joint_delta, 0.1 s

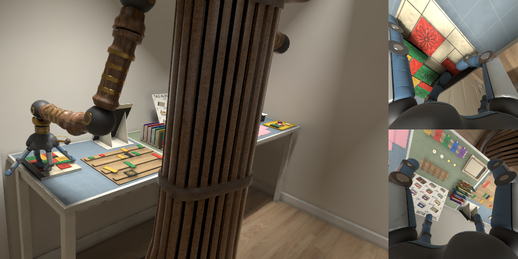R joints 78 77 -90 123 79 -97 -45, 534 -401 1246, 0 0 -100, 0 100 0, 195, tips 0 -110 179, 109 0 179, 0 109 179, -109 0 179. L joints -61 -17 78 92 17 -88 -3, 450 496 819, 0 0 -100, -97 -24 0, 25, tips 0 23 163, 141 0 162, 0 -22 163, -146 0 158. Torso joints 609. Base. Camera -936 681 1470, 77 -56 -29, -56 -82 11

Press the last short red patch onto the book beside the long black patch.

L500500500500500500500501t500500500i504500496m500500500r500500500 B500500500
